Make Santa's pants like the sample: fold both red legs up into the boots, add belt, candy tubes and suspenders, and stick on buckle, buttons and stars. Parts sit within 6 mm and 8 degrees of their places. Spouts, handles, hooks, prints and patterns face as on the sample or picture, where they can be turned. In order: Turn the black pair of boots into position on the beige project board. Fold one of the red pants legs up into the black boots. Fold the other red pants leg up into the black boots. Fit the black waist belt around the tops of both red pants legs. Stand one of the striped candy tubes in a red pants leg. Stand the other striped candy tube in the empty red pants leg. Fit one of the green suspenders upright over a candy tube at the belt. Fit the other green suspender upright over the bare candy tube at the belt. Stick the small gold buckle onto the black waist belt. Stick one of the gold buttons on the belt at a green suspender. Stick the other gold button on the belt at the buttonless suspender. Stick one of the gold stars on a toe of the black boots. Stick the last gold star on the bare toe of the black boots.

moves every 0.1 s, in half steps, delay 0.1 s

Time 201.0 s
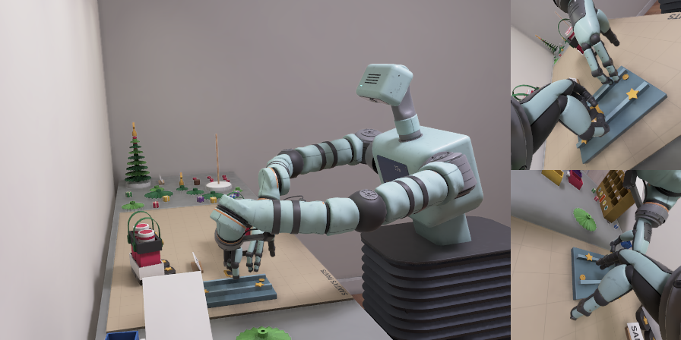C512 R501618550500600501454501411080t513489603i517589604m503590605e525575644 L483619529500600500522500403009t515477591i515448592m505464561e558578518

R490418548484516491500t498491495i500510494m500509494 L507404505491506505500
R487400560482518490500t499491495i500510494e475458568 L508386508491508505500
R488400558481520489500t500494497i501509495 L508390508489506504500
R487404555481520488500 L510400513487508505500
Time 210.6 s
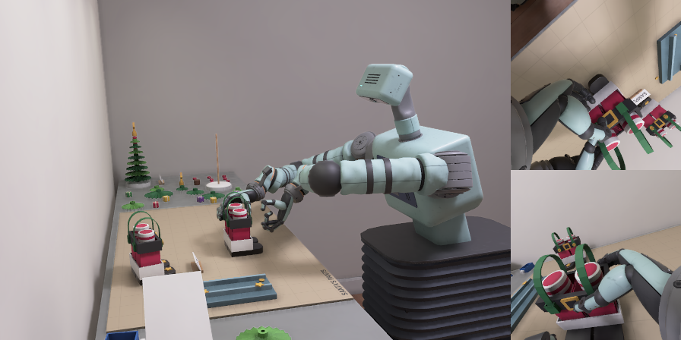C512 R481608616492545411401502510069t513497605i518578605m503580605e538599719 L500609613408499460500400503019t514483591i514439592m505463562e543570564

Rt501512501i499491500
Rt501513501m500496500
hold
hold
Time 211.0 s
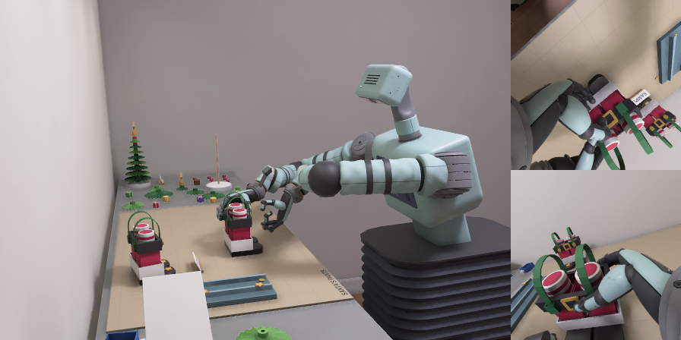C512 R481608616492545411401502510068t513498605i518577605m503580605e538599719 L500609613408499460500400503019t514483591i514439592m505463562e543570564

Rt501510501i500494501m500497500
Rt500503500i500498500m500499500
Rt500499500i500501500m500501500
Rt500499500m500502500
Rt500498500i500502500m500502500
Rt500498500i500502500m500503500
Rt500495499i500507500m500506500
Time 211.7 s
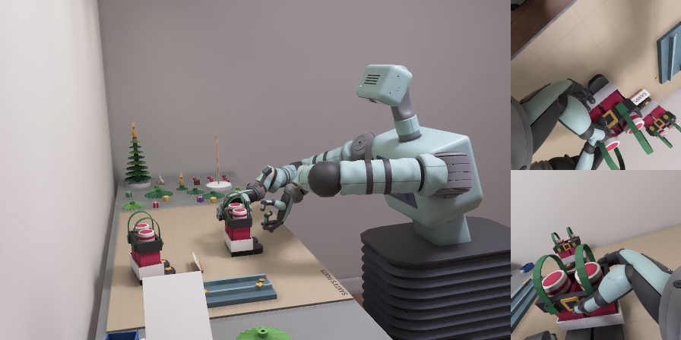C512 R481608616492545411401502510073t513495604i518580605m503582605e538599719 L500609613408499460500400503019t514483591i514439592m505463562e543570564

Rt500490496i500513497m500511498
Rt500486494i500516494m500515495
Ri500513494m500512495
Rt500494497
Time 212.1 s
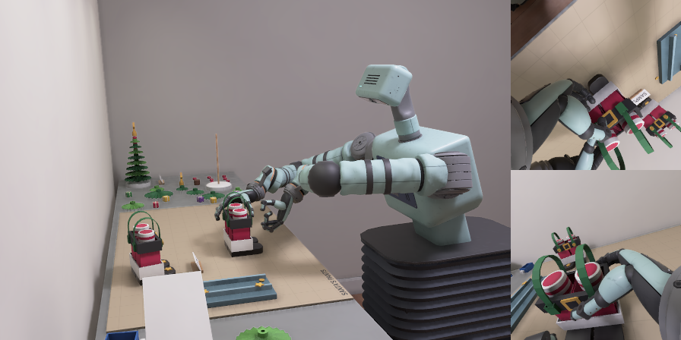C512 R481608616491545411401502510080t513482599i518596600m503596602e538599719 L500609613408499460500400503019t514483591i514439592m505463562e543570564

Ri500503498
R504496502
R503492514e503484512
R502488527
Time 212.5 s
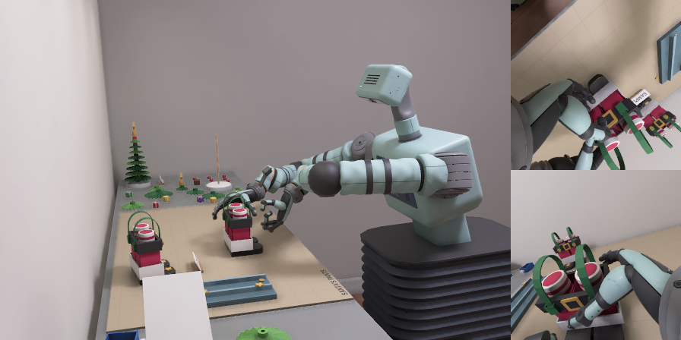C512 R481607618491545411401502511080t513480598i518599599m503599600e538598721 L500609613408499460500400503019t514483591i514439592m505463562e543570564

R501484533
R501482538
R503476549
R505470559
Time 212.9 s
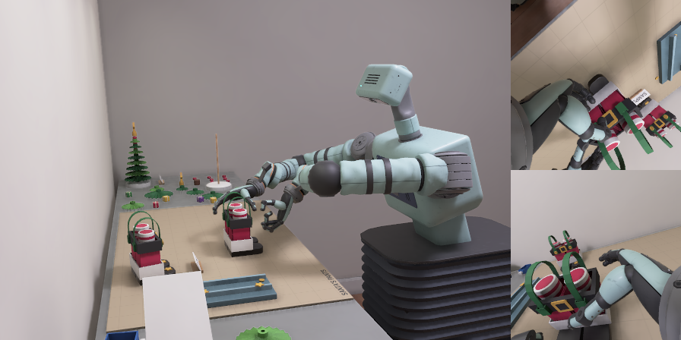C512 R481604627491545411401502511080t513480598i518599598m503599600e542591729 L500609613408499460500400503019t514483591i514439592m505463562e543570564

R505476539
hold
R503498499
hold
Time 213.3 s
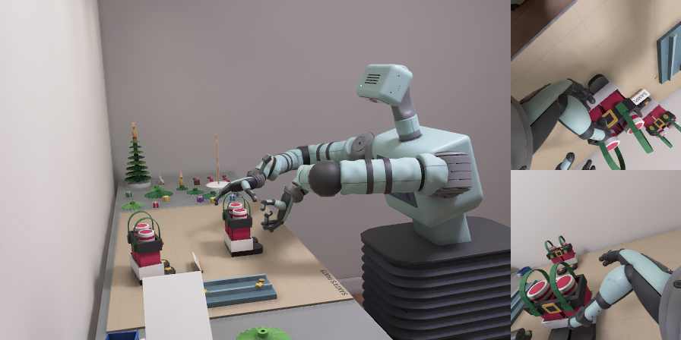C512 R481601632491545411401502510080t513480598i518599598m503599600e545587733 L500609613408499460500400503019t514483591i514439592m505463562e543570564

hold
hold
L508484486511488505500t500498500i500503500
R503496497 L512472472522478509500t500496500i500505500
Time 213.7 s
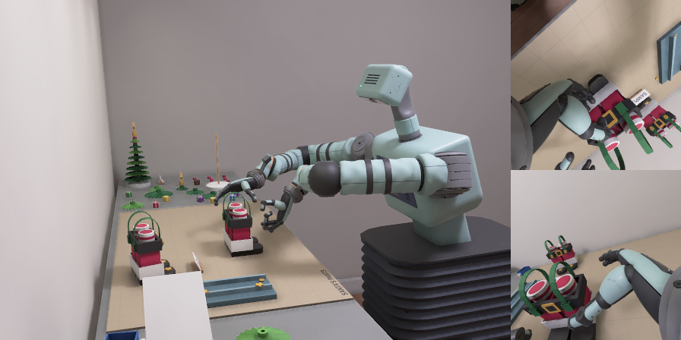C512 R481601632491545411401502510080t513480598i518599598m503599600e545587733 L500609612409499459500400502019t514483591i514439592m505463562e543569563

L512468468527474509500
L512468468527472509500t500496500i500503500
L512466468524472510500t500499500i500501500
L512468468524474510500t500497499i501505498m500500499
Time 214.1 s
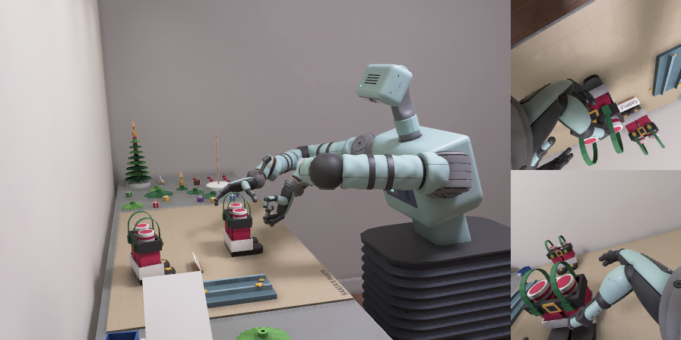C512 R481601632491545411401502510080t513480598i518599598m503599600e545587733 L502602605419503441509402483013t514479591i514443592m505463562e543561558

L512468468527474509500t500501500i500501500m500500501
L511468465527474509500t500498499i500503499m500500501
L510470467527472509500t501500500i500498501
L509472469527472509500
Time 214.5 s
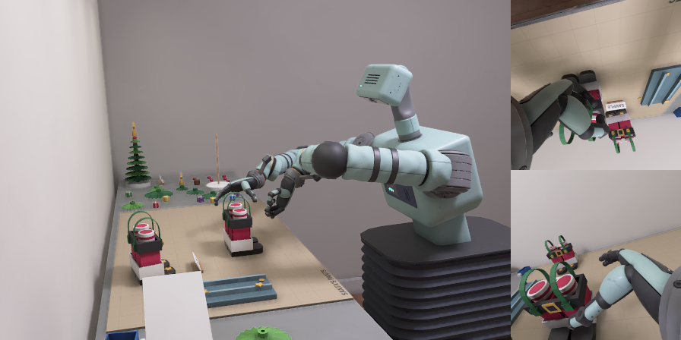C512 R481601632492545411401502510080t513480598i518599598m503599600e545587733 L505596598432510428521408468010t514477590i515446591m505464562e545554552

L505478469525474508500
L502482470524474510500e506496476
L501488472524472510500
L498492473527472509500
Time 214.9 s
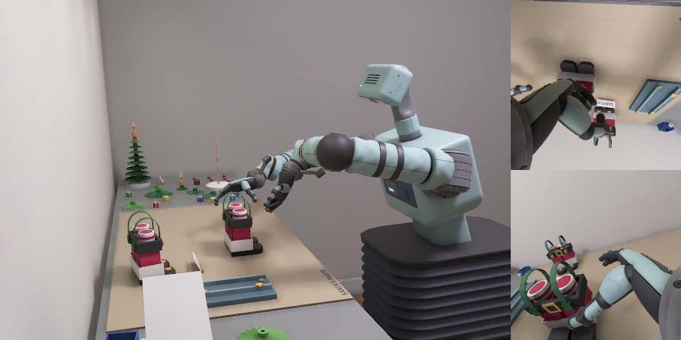C512 R481601632491545411401502510080t513480598i518599598m503599600e545587733 L506593590449522417537419455011t515477590i515444592m505464563e547550547

L498492475527474509500
L496492474527474509500
L497494472526474511500
R503496499 L497496472524474510500
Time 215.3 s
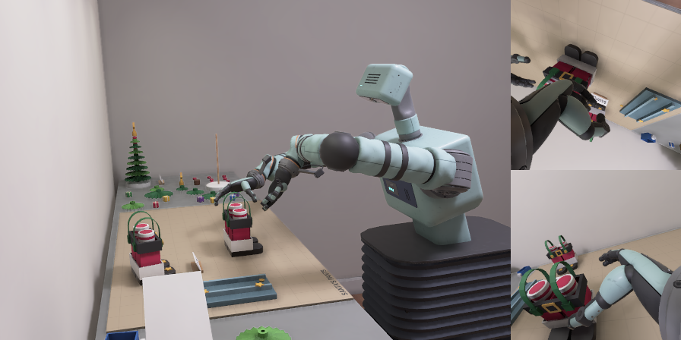C512 R481601632492545411401502510080t513480598i518599598m503599600e545587733 L505592585464536414552432449011t515477590i515444592m505464563e549549541

L496494474525474508500
L494494473527474509500
L490494474527474509500
L486494472524474510500
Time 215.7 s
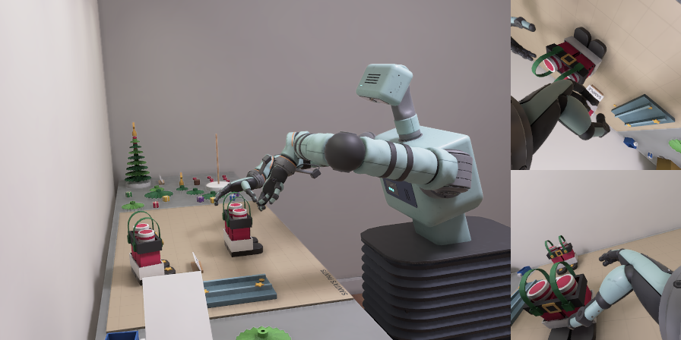C512 R481601632492545411401502510080t513480598i518599598m503599600e545587733 L503592579478551417567446449011t515477590i515444592m505463563e551549535

L481496472524474510500
L479494473527474509500
L476494474527474509500
L476496474526474511500
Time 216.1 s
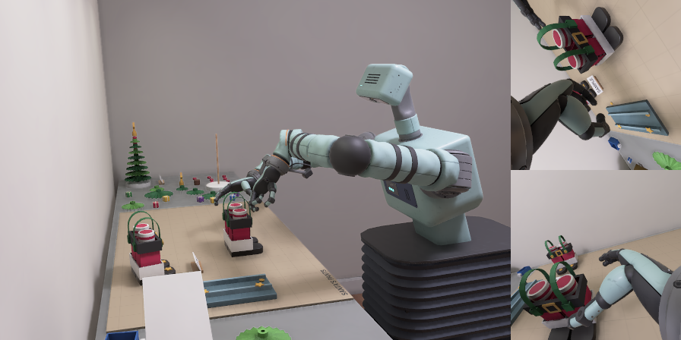C512 R481601632491545411401502510080t513480598i518599598m503599600e545587733 L499592574489563424578458454011t515477590i515444592m505463563e553551530

L476494474526474511500e503522482
L474494474524474510500
L474498474524474510500
L473500471526474511500
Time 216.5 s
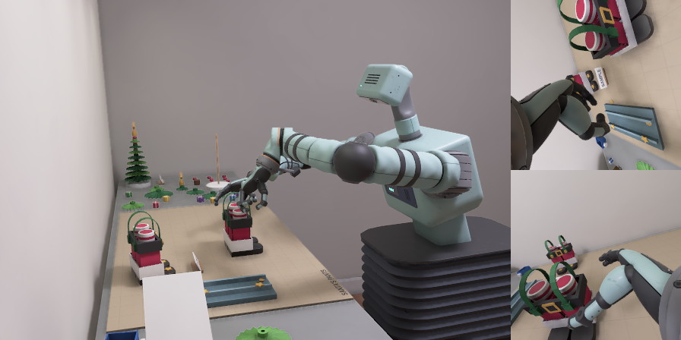C512 R481601632491545411401502511080t513480598i518599598m503599600e545587733 L492592569499578437591474466011t515477590i515444592m505463563e554554526

L473510471527474509500
L471520472527474509500
L467532471526474511500
L463540469526474511500
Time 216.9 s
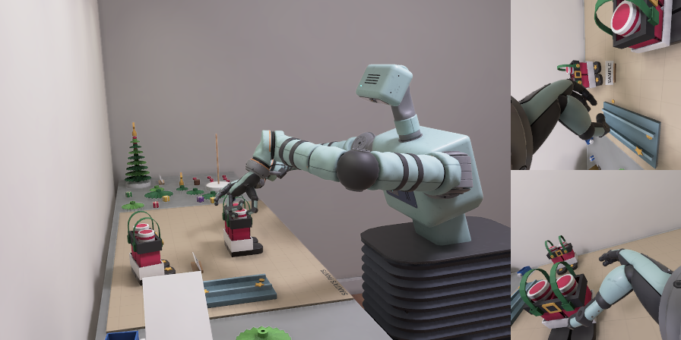C512 R482601632491545411401502511080t513480598i518599598m503599600e545587733 L486596564504588452597485479011t515477590i515444592m505463563e555559523

L461550468524474510500
L461556468524474510500
L461558470526474511500
L461560470526476511500
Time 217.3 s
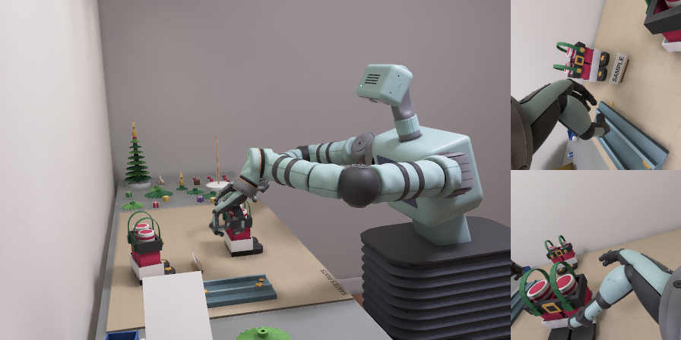C512 R481601632491545411401502511080t513480598i518599598m503599600e545587733 L476610557505596473600495500011t515477590i515444592m505463563e555568521

L461562470526476511500
L461562468526474511500
L461562470526474511500
L464558473524476510500
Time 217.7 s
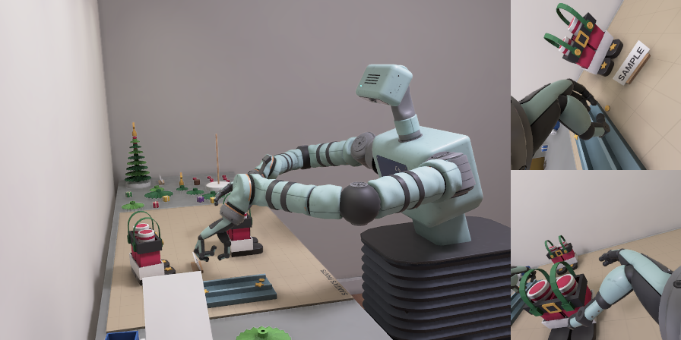C512 R481601632491545411401502511080t513480598i518599598m503599600e545587733 L466624551501600493598500519011t515477590i515444592m505463563e555578522

L481534483514484508500
L496508494
hold
hold
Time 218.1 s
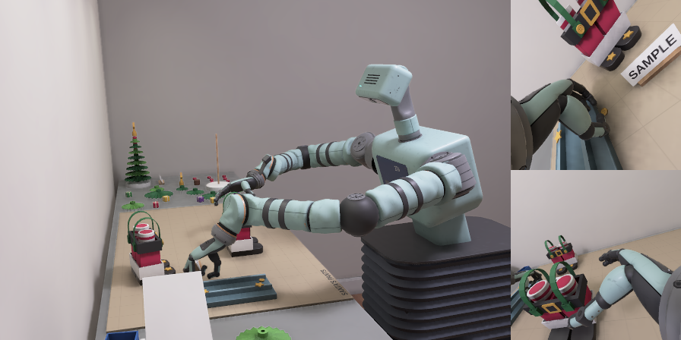C512 R481601632491545411401502510080t513480598i518599598m503599600e545587733 L463629549498600499596502526011t515477590i515444592m505463563e555581523

hold
hold
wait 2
L503494503
hold
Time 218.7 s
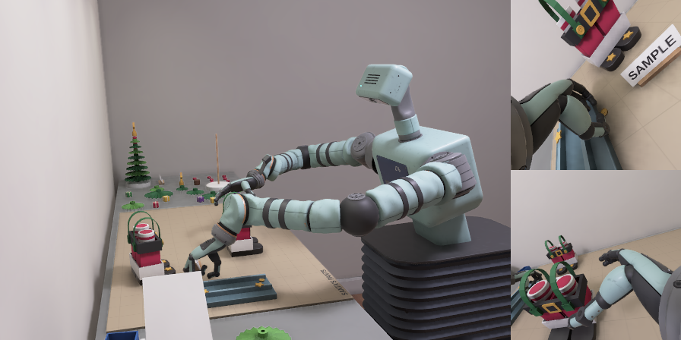C512 R481601632491545411401502510080t513480598i518599598m503599600e545587733 L463629549498600499597502526011t515477590i515444592m505463563e555581523

hold
hold
L503504499
L503510499
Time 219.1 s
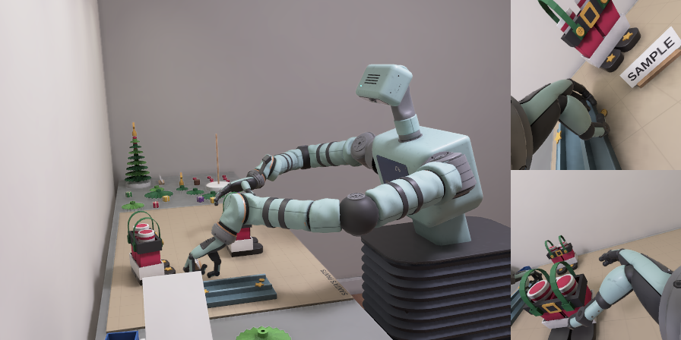C512 R481601632491545411401502510080t513480598i518599598m503599600e545587733 L463630549498600499597502526011t515477590i515444592m505463563e555582523

L502512501
L502510501
L503508499
L504508500
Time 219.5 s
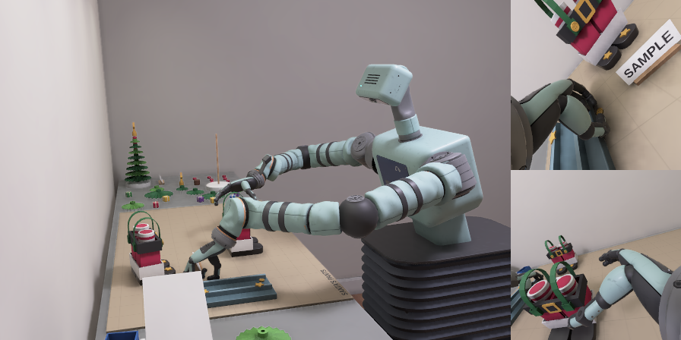C512 R481601632491545411401502510080t513480598i518599598m503599600e545587733 L463632550498600499597502526011t515477590i515444592m505463563e555583524

L504504500
hold
hold
Lt500495500i500505500
L503498499
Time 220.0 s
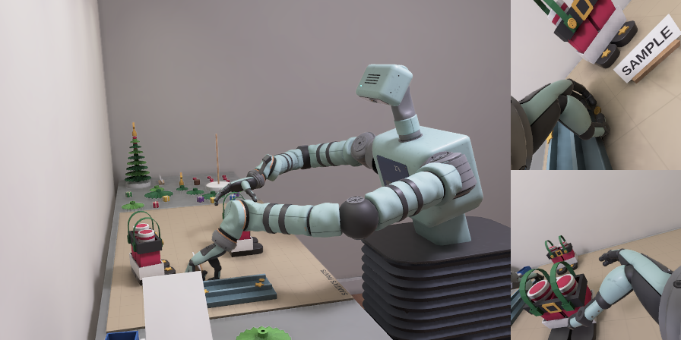C512 R482601632491545411401502510080t513480598i518599598m503599600e545587733 L463633550498600499597502526010t515477590i515444591m505463563e555584524

hold
Li501505500
Li501505500
Lt500499500
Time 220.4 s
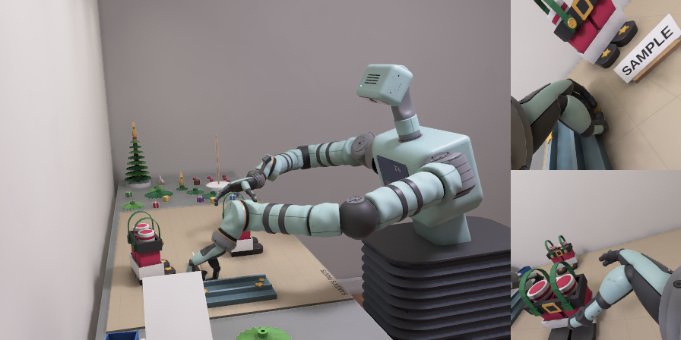C512 R481601632491545411401502510080t513480598i518599598m503599600e545587733 L463633550498600499597502526003t515473590i515450592m505463563e555584524

Lt500502500i500500499
Lt500499499i500502499m500500498
Li500502498m500500497
Lt500497499i500504499
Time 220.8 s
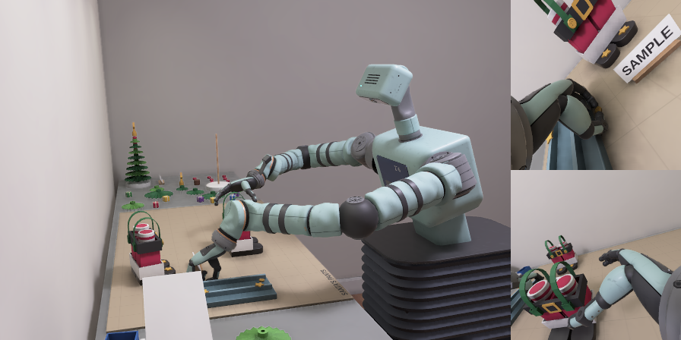C512 R481601632491545411401502510080t513480598i518599598m503599600e545587733 L463633550498600499597502526003t515473590i515450591m505463561e555584524

L504496500501500503500m500500497
L506496501499500508500
L509496499497500512500t501497499m500500497
L511496500496500514500i501505498
L511496500496500514500m500500497
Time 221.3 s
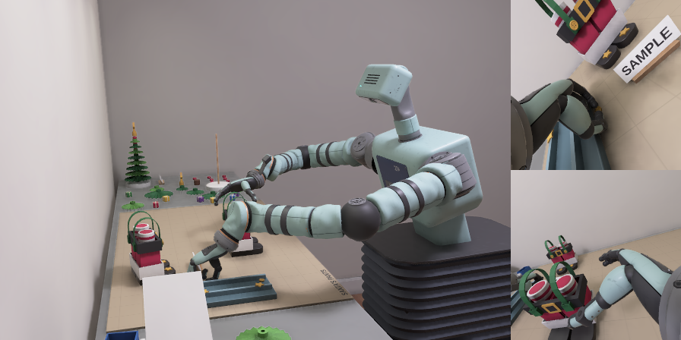C512 R481601632492545411401502510080t513480598i518599598m503599600e545587733 L464633550491600498596510526002t515471589i515449592m505463557e557585521

L510496502496500514500t500498499e507502490
L510496502496500514500m500500498
L513494501496500514500m500500498
L512494503497500512500
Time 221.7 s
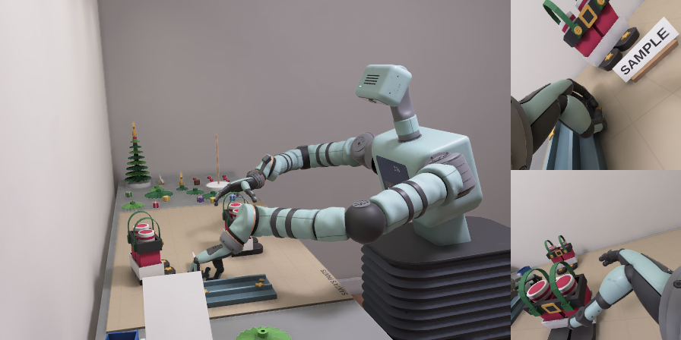C512 R481601632492545411401502511080t513480598i518599598m503599600e545587733 L464633550482598495595519526002t515470589i515448593m505463555e559585518

L508492501m500499498
L506490501
L504490500t500497500i501507497
L503490499t500498500
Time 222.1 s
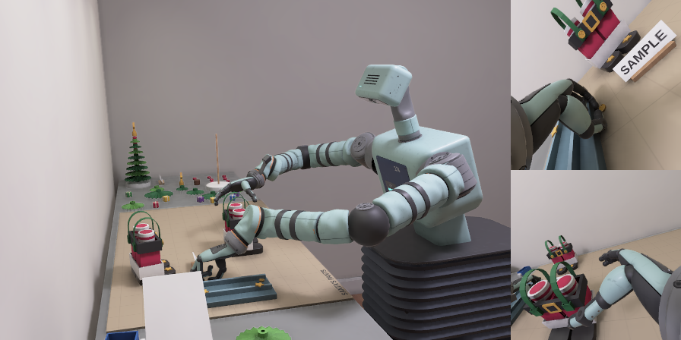C512 R482601632491545411401502510080t513480598i518599598m503599600e545587733 L465631550478597494594523525000t515469589i516455590m505462553e559585517

L501490498t500498500
L503490499t500499502i500502502m500501510
Lt500497502
L502494501
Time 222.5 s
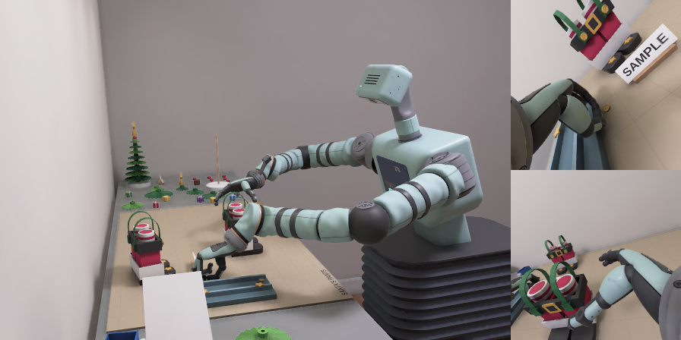C512 R481601632492545411401502510080t513480598i518599598m503599600e545587733 L465630550478597494594523525000t515468590i516456591m506464557e559585517

Lt499496500i500501500
Lt500498498i501503498
L503496499m500500499
L502490501501500498500t500502499i500499499
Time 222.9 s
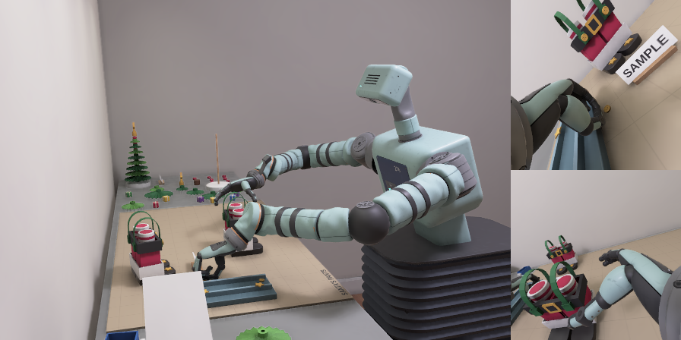C512 R481601632491545411401502510080t513480598i518599598m503599600e545587733 L465630550478597494594523525000t515466590i516457592m505463562e559585517

L501486503502500494500t500507500i499491500
L499490506503500488500t500510501i498487500m500500501
L497498507504500480500
L496504509507500475500t500506500
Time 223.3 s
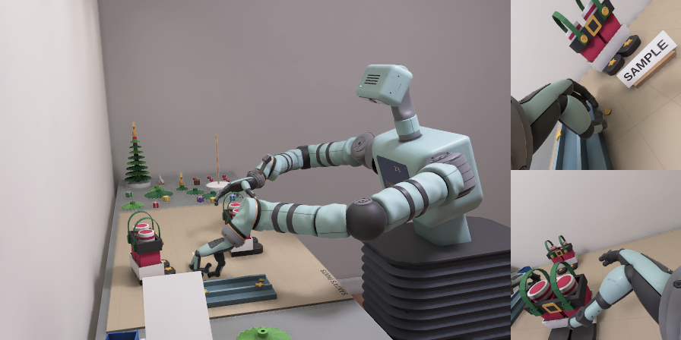C512 R481601632491545411401502511080t513480598i518599598m503599600e545587733 L464629551490599497596511526009t515475591i515445591m506463563e557583520

L498504510506500476500
L499500506504500486500
hold
hold
